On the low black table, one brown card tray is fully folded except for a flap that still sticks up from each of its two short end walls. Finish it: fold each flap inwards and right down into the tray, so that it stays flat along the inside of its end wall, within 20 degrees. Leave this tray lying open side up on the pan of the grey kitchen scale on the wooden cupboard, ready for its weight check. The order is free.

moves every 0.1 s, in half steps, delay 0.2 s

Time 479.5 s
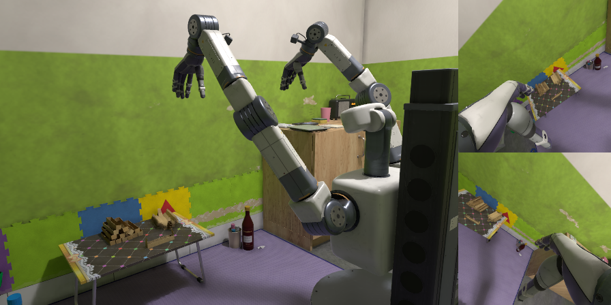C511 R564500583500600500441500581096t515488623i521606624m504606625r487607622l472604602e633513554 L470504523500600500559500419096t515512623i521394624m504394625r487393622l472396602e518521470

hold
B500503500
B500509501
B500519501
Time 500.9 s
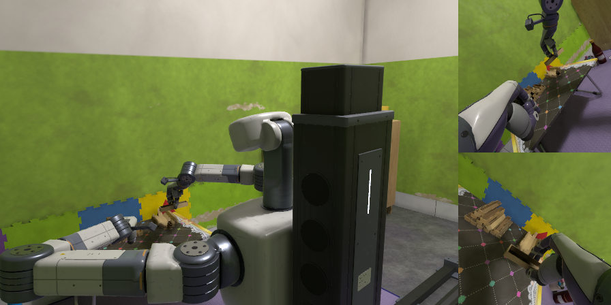C511 R435625598490598515443482580018t515529625i524562625m507562626r490541561l479540555e534583549 L409632522492588546514547413000t521456580i517452624m506457575r490460566l478461560e396589399

R576432555498512499500
R576432555500510500500
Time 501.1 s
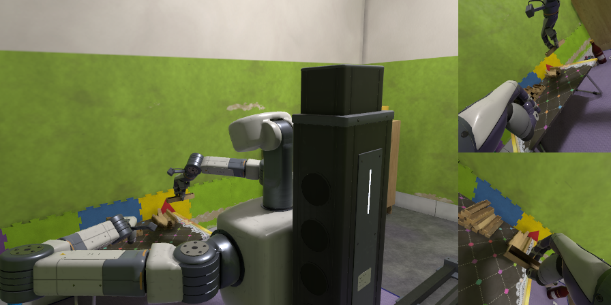C511 R442617604490598515446482582018t515529625i524562625m507562626r490541561l479540555e540579551 L409632522492588546514547413000t521456580i517452624m506457575r490460566l478461560e396589399

R573436553500510500500
R568442546501510498500
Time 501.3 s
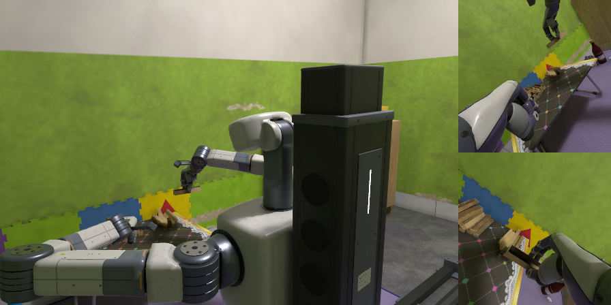C511 R450610609491598515450482585018t515529625i524562625m507562626r490541561l479540555e544576552 L409632522492588546514547413000t521456580i517452624m506457575r490460566l478461560e396589399

R552454537
R535466527500504500500
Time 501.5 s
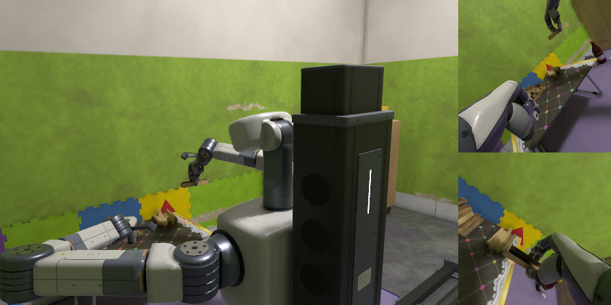C511 R458603615491598516453482586018t515529625i524562625m507562626r490541561l479540555e549574553 L409632522492588546514547413000t521456580i517452624m506457575r490460566l478461560e396589399

R521480516500504500500
hold
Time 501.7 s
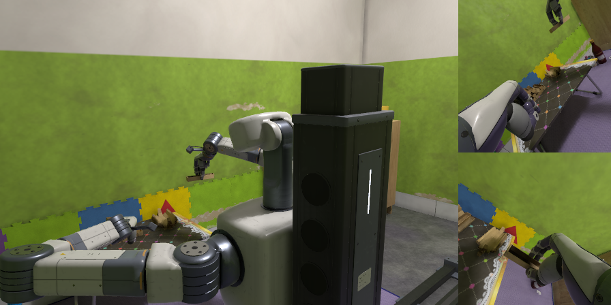C511 R463598618492598516455482587018t515529625i524562625m507562626r490541561l479540555e551572553 L409632522492588546514547413000t521456580i517452624m506457575r490460566l478461560e396589399

hold
hold
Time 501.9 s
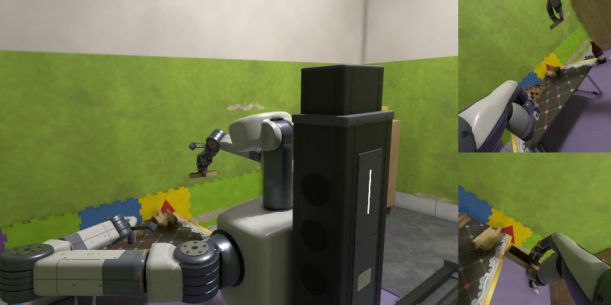C511 R466596620492598516456482588018t515529625i524562625m507562626r490541561l479540555e552571553 L409632522492588546514547413000t521456580i517452624m506457575r490460566l478461560e396589399

hold
hold
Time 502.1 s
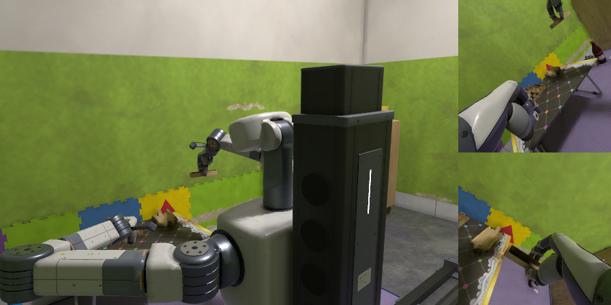C511 R466595621492598516457482588018t515529625i524562625m507562626r490541561l479540555e552571553 L409632522492588546514547413000t521456580i517452624m506457575r490460566l478461560e396589399

R500496500e500492500 L500496500e500494500
R500486500e500484500 L500486500e500486500
R500474500e500474500 L500474500e500476500
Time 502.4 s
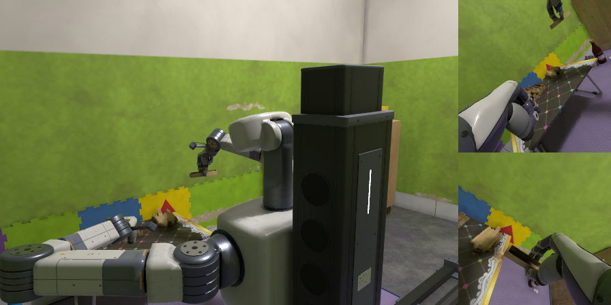C511 R466595620492598516456482588018t515529625i524562625m507562626r490541561l479540555e552571553 L409632522492588546514547413000t521456580i517452624m506457575r490460566l478461560e396589399

R500466500t502506498m500497498e500466500 L500466500e500466500
R500458500e500458500 L500458500e500458500
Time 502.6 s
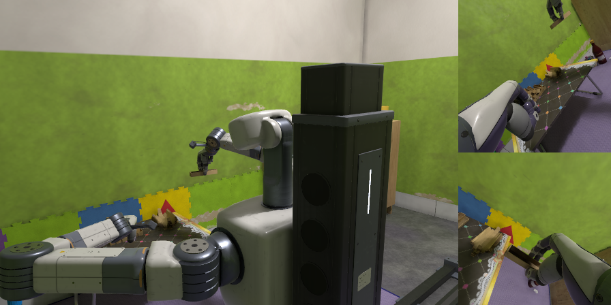C511 R466593620492598516456482588018t515529625i524562625m507562626r490541561l479540555e552569552 L409630522492588546514547413000t521456580i517452624m506457575r490460566l478461560e396588399

R500448500e498452499 L500448500e500452500
R500446500e498452499 L500446500e500450500
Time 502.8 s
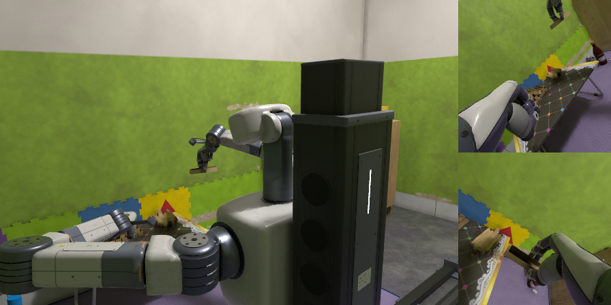C511 R466590621492598516456482588018t516529625i524562626m507562625r490541561l479540555e552566552 L409627522492588546514547413000t521456580i517452624m506457575r490460566l478461560e396585399

R500448500e498452499 L498448499e500450500
R500454500e500454500 L500454500e500454500
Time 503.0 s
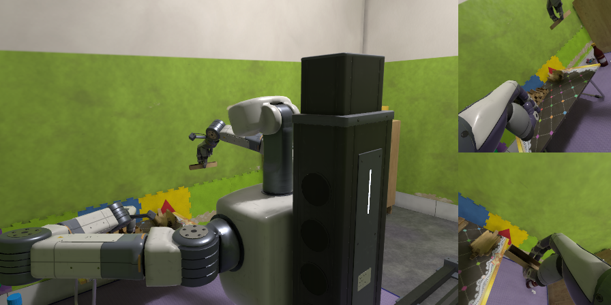C511 R466584621492598516456482588018t516529625i524562626m507562625r490541561l479540555e552561552 L409621522492588546515547413000t521456580i517452624m506457575r490460566l478461560e396580399

R500454500e500454500 L500454500e500454500
R500452500e500452500 L500452500e500452500
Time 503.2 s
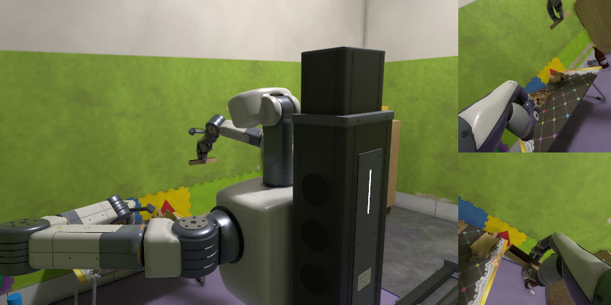C511 R466579620492598516456482588018t516529625i524562626m507562625r490541561l479540555e552556552 L409616522492588546515547413000t521456580i517452624m506457575r490460566l478461560e396575399

R500452500e500452500 L500452500e500452500
R500452500e500452500 L500454500e500452500
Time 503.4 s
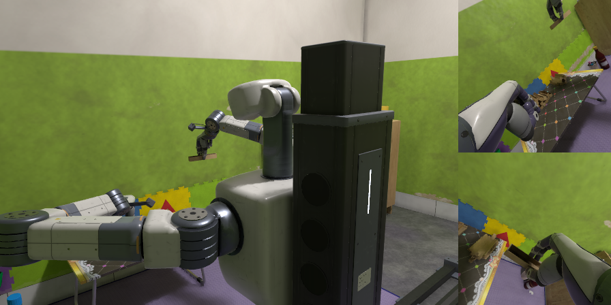C511 R466574620492598516456482588018t516529625i524562626m507562625r490541561l479540555e552552552 L409611522492588546514547413000t521456580i517452624m506457575r490460566l478461560e396570399

R500452500e500454500 L500454500e500452500
R502456501t499506499m499498500e500456500 L500456500e500456500
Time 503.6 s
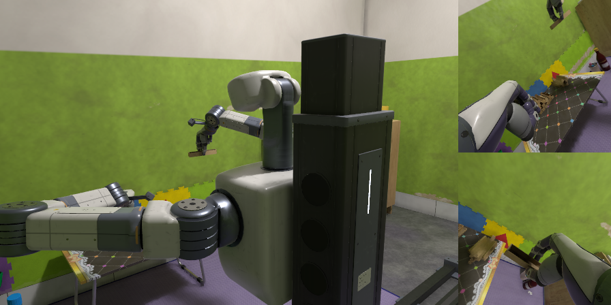C511 R466569620492598516456482588018t516529625i524562626m507562625r490541561l479540555e552547552 L409606522492588546514547413000t521456580i517452624m506457575r490460566l478461560e396565399

R500460500e500458500 L500458500e500458500
R500458500e500458500 L500458500e500458500
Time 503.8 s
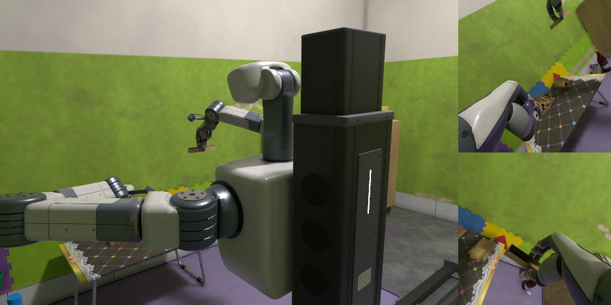C511 R466564620492598516456482588018t516529625i524562626m507562625r490541561l479540555e552542552 L409602522492588546514547413000t521456580i517452624m506457575r490460566l478461560e396560399

R500458500e500458500 L500458500e500458500
R500460500e500458500 L500460500e500460500
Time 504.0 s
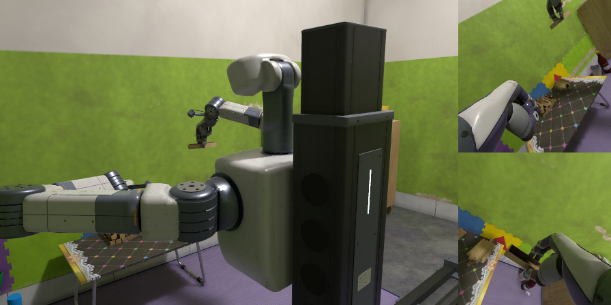C511 R466560620492598516456482588018t515529625i524562626m506562625r490541561l479540555e552537552 L409597522492588546514547413000t521456580i517452624m506457575r490460566l478461560e396556399

R500460500e500460500 L500460500e500460500
R500458500e500458500 L500458500e500460500
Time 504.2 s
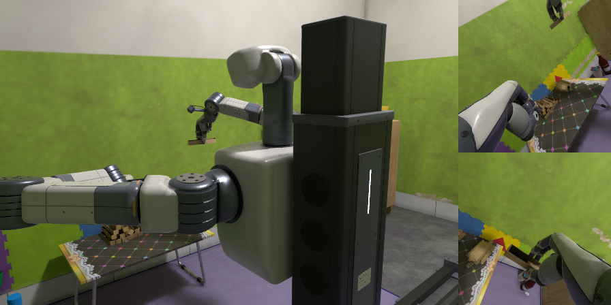C511 R466556620492598516456482588018t515529625i524562626m506562626r490541561l479540555e552533552 L409593522492588546514547413000t521456580i517452624m506457575r490460566l478461560e396552399

R500458500e500458500 L500456500e500458500
R500458500e500458500 L500458500e500458500
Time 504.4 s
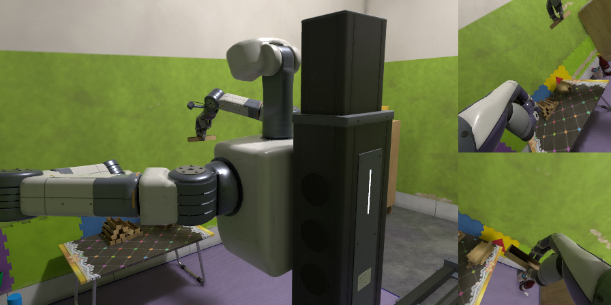C511 R466552620492598516456482588018t515529625i524562626m506562626r490541561l479540555e552529552 L409589522492588546514547413000t521456580i517452624m506457575r490460566l478461560e396548399

R500458500e500460500 L500460500e500458500
R500460500e500460500 L500462500e500460500
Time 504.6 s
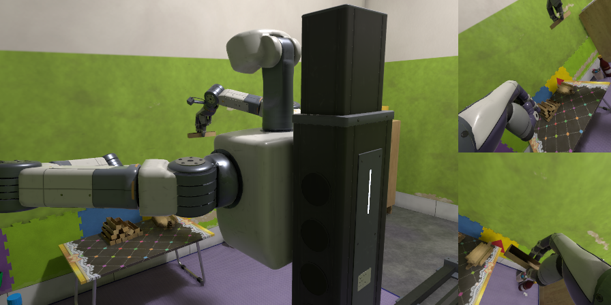C511 R466548620492598516457482588018t515529625i524562626m506562626r490541561l479540555e552525552 L409584522492588546514547413000t521456580i517452624m506457575r490460566l478461560e396543399

R500462500e500460500 L500462500e500462500
R500462500e502460501 L500462500e500462500
